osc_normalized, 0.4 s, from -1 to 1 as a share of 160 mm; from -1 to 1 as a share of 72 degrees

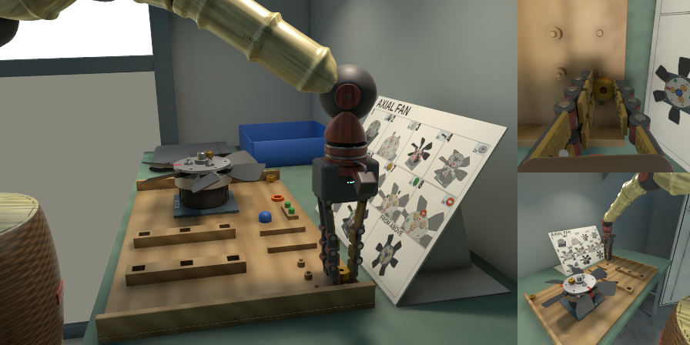R 698 -302 37, 0 0 -100, 100 -4 0, 23. Base. Camera 416 -909 387, 23 93 -28, 97 -24 -3

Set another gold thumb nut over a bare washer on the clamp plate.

[-0.082, 0.195, 0.240, 0.003, 0.006, 0.042, 0.72, 0.000, 0.000, 0.000]
